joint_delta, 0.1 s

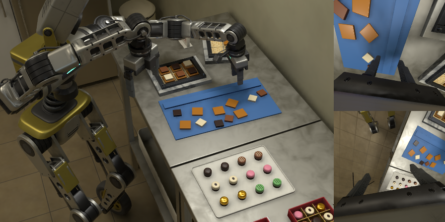R joints 136 4 -105 70 136 -97 63, 403 22 315, 0 0 -100, 0 100 0, 110. L joints 60 57 -38 75 63 -107 57, 495 463 70, 6 6 -100, -79 62 -1, 49. Torso joints 398. Base. Camera 1203 -876 1329, -45 57 -69, 81 59 -4

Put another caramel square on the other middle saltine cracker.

R500500500501500501500500 L556414462435478488549500 B500500500
